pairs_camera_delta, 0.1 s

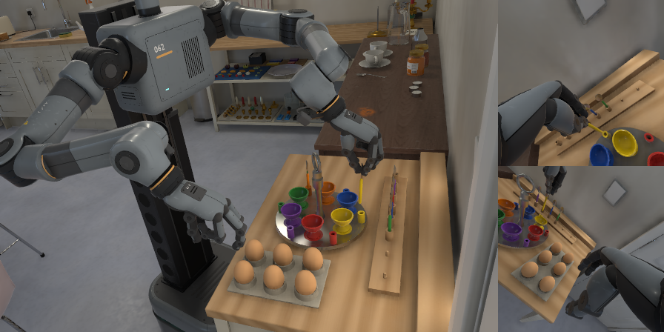R -62 137 763, 14 85 50, 95 2 -30, 67, tips 16 5 123, 27 88 124, 6 89 125, -13 40 66. L 253 4 893, 17 86 48, -92 -4 39, 0, tips 17 -40 123, 24 -54 125, 6 -55 124, -13 -42 56. Base. Camera 655, -14 -85 -50

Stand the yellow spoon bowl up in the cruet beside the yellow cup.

R: position x=+0 y=+0 z=+0 grip=-1 thumb thumb_x=+0 thumb_y=+0 thumb_z=+0 index index_x=+0 index_y=+0 index_z=+0 middle middle_x=+0 middle_y=+0 middle_z=+0 ring ring_x=+0 ring_y=+0 ring_z=-1 | L: position x=+2 y=+15 z=+8 rotation rx=-0.1 ry=-0.1 rz=+0.2 thumb thumb_x=+1 thumb_y=-12 thumb_z=-5 index index_x=-1 index_y=+7 index_z=-2 middle middle_x=+0 middle_y=+5 middle_z=-2 ring ring_x=+0 ring_y=+0 ring_z=+0 | base forward=+0 left=+0 turn_left=+0.0
